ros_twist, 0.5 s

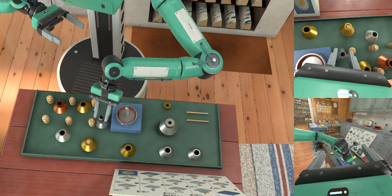R 408 38 317, 35 93 -7, 91 -32 25, 110. L 579 191 75, 57 -7 -82, -11 -99 0, 33. Base. Camera 1094 404 1233, -48 -5 -88, -22 97 7

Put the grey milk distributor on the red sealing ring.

right_twist: {linear: {x: 0.000, y: 0.000, z: 0.000}, angular: {x: 0.00, y: 0.00, z: 0.00}}
right_gripper: {position: 0.110}
left_twist: {linear: {x: 0.000, y: -0.001, z: -0.023}, angular: {x: 0.00, y: 0.00, z: 0.00}}
left_gripper: {position: 0.033}
cmd_vel: {linear: {x: 0.000, y: 0.000}, angular: {z: 0.000}}
